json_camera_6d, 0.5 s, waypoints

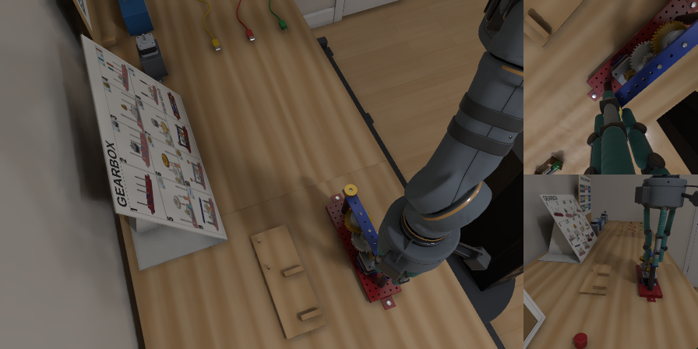R 230 166 760, 5 49 87, -32 -82 48, 25. Base. Camera 868, -5 -49 -87
{"arm": {"position": [0.230, 0.166, 0.760], "rotation": [-0.948, 0.298, -0.115, -0.316, -0.819, 0.479], "gripper": 0.025}, "base": [0.000, 0.000, 0.000]}

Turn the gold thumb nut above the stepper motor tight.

{"arm": {"position": [0.230, 0.166, 0.760], "rotation": [-0.734, -0.574, 0.363, 0.677, -0.657, 0.331], "gripper": 0.000}, "base": [0.000, 0.000, 0.000]}
